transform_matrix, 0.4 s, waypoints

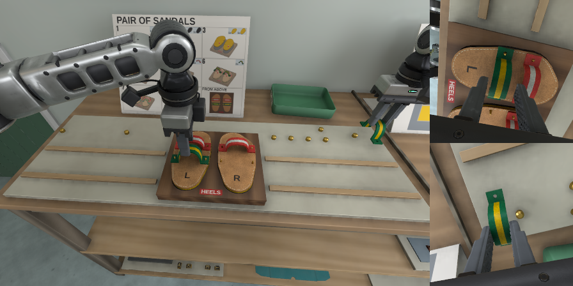R 562 -421 80, 0 0 -100, 5 100 0, 23. L 427 84 105, 1 0 -100, 100 -1 1, 36. Base. Head 3 46. Camera 120 4 426, 69 4 -72, 5 -100 0
right matrix: -0.999 0.046 0.004 0.562 0.046 0.999 0.002 -0.421 -0.004 0.002 -1.000 0.080; gripper: 0.023
left matrix: 0.014 1.000 0.008 0.427 1.000 -0.014 0.000 0.084 0.000 0.008 -1.000 0.105; gripper: 0.036
base: 0.000 0.000 0.000
head: 0.053 0.802

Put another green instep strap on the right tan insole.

right matrix: -0.965 -0.263 -0.002 0.544 -0.263 0.965 0.002 -0.368 0.002 0.002 -1.000 0.135; gripper: 0.017
left matrix: 0.014 1.000 0.008 0.450 1.000 -0.014 0.000 0.124 0.000 0.008 -1.000 0.121
head: 0.051 0.801
